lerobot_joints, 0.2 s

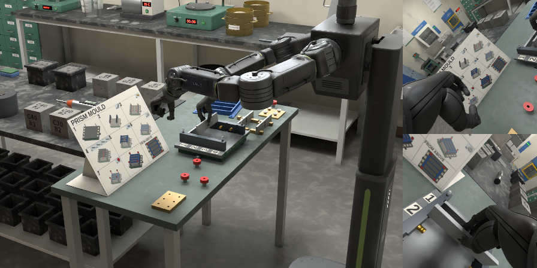R joints 68 10 -93 66 46 -65 67, 592 -2 913, -17 -4 -98, 99 0 -17, 3, tips 13 30 104, 20 46 105, 4 46 105, -9 36 47, -18 35 43. L joints 72 79 -76 98 83 -49 5, 533 405 1080, 0 -1 -100, -97 26 0, 11, tips 14 -23 91, 14 -56 92, 6 -37 62, -8 -34 56, -18 -33 50. Torso joints 842. Base. Camera -427 1887 1815, 44 -80 -41, -88 -48 -1
{"right_j1.pos": 68.1, "right_j2.pos": 10.2, "right_j3.pos": -92.5, "right_j4.pos": 66.5, "right_j5.pos": 45.6, "right_j6.pos": -64.9, "right_j7.pos": 67.0, "right_grip.pos": 3, "right_thumb_x.pos": 12.9, "right_thumb_y.pos": 30.4, "right_thumb_z.pos": 104.0, "right_index_x.pos": 20.5, "right_index_y.pos": 46.0, "right_index_z.pos": 104.9, "right_middle_x.pos": 4.1, "right_middle_y.pos": 45.6, "right_middle_z.pos": 104.9, "right_ring_x.pos": -8.7, "right_ring_y.pos": 36.2, "right_ring_z.pos": 47.0, "right_little_x.pos": -18.2, "right_little_y.pos": 35.0, "right_little_z.pos": 42.5, "left_j1.pos": 71.6, "left_j2.pos": 79.1, "left_j3.pos": -76.3, "left_j4.pos": 98.1, "left_j5.pos": 83.1, "left_j6.pos": -48.9, "left_j7.pos": 5.1, "left_grip.pos": 14, "left_thumb_x.pos": 14.1, "left_thumb_y.pos": -23.1, "left_thumb_z.pos": 90.6, "left_index_x.pos": 14.3, "left_index_y.pos": -56.4, "left_index_z.pos": 91.5, "left_middle_x.pos": 5.7, "left_middle_y.pos": -36.9, "left_middle_z.pos": 61.8, "left_ring_x.pos": -8.2, "left_ring_y.pos": -33.9, "left_ring_z.pos": 55.7, "left_little_x.pos": -18.0, "left_little_y.pos": -32.7, "left_little_z.pos": 49.7, "t1.pos": 841.5, "forward.pos": 0.0, "left.pos": 0.0, "turn_left.pos": 0.0}

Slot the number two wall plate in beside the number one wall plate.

{"right_j1.pos": 68.0, "right_j2.pos": 9.9, "right_j3.pos": -92.5, "right_j4.pos": 65.6, "right_j5.pos": 45.6, "right_j6.pos": -64.5, "right_j7.pos": 66.5, "right_grip.pos": 0, "right_thumb_x.pos": 14.8, "right_thumb_y.pos": 48.3, "right_thumb_z.pos": 96.6, "right_index_x.pos": 17.9, "right_index_y.pos": 38.1, "right_index_z.pos": 101.8, "right_middle_x.pos": 4.2, "right_middle_y.pos": 34.9, "right_middle_z.pos": 99.1, "right_ring_x.pos": -9.0, "right_ring_y.pos": 35.6, "right_ring_z.pos": 46.7, "right_little_x.pos": -17.7, "right_little_y.pos": 34.1, "right_little_z.pos": 43.2, "left_j1.pos": 71.6, "left_j2.pos": 79.1, "left_j3.pos": -76.3, "left_j4.pos": 98.1, "left_j5.pos": 83.1, "left_j6.pos": -48.9, "left_j7.pos": 5.1, "left_grip.pos": 14, "left_thumb_x.pos": 14.2, "left_thumb_y.pos": -23.2, "left_thumb_z.pos": 90.6, "left_index_x.pos": 14.3, "left_index_y.pos": -56.6, "left_index_z.pos": 91.6, "left_middle_x.pos": 5.7, "left_middle_y.pos": -37.0, "left_middle_z.pos": 61.9, "left_ring_x.pos": -8.2, "left_ring_y.pos": -34.0, "left_ring_z.pos": 55.3, "left_little_x.pos": -17.8, "left_little_y.pos": -32.7, "left_little_z.pos": 49.8, "t1.pos": 841.7, "forward.pos": 0.1, "left.pos": -0.1, "turn_left.pos": 0.0}
